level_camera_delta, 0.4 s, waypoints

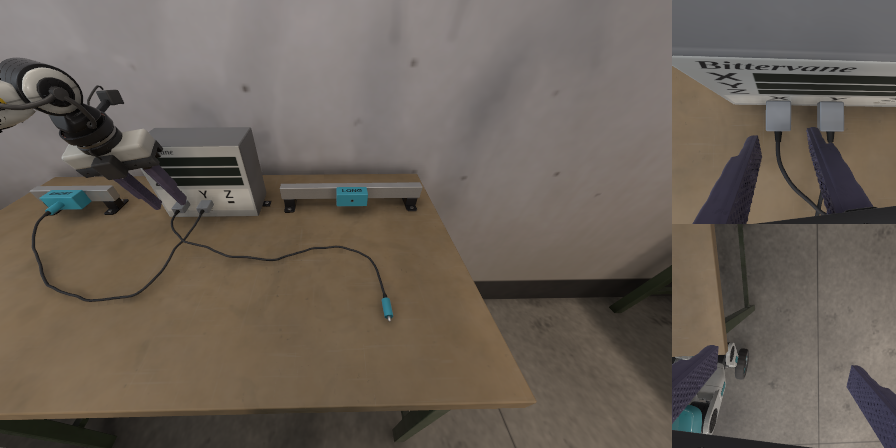R 466 3 198, 0 100 0, 99 0 -17, 128. L -383 326 441, 6 95 30, 98 -11 17, 46. Base. Head 10 42. Camera 418, 0 67 74, 100 0 0

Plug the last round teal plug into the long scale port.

R500500500 L535465456493439500524 B500500500
